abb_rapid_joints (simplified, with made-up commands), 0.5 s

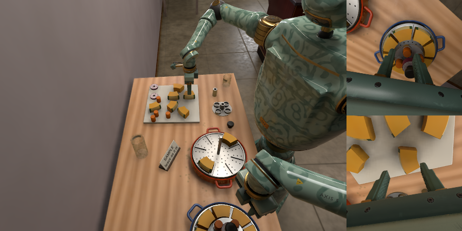R joints 98 79 -117 120 -124 81 41, 351 -379 95, 1 1 -100, -36 -93 -1, 62. L joints 119 60 -117 114 128 -96 80, 421 301 227, 0 0 -100, -3 100 0, 36. Torso joints 399. Base. Camera 648 454 867, -15 -65 -75, -95 30 -7
T_ROB_R: MoveAbsJ [97.8,78.8,-116.9,119.6,-124.4,81.1,40.7], v10, fine, tool0;
T_ROB_R: g_MoveTo 61.8;
T_ROB_L: MoveAbsJ [118.6,60.4,-116.9,113.5,127.9,-96.0,80.2], v10, fine, tool0;
T_ROB_L: g_MoveTo 35.6;
Set_torso [398.7];
Set_base [0.0,0.0,0.0];

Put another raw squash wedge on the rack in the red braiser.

T_ROB_R: MoveAbsJ [96.5,79.3,-117.4,118.3,-125.1,79.8,38.8], v30, fine, tool0;
T_ROB_L: MoveAbsJ [118.6,60.4,-116.9,113.6,127.9,-96.1,80.3], v10, fine, tool0;
Set_base [0.1,-0.1,0.0];
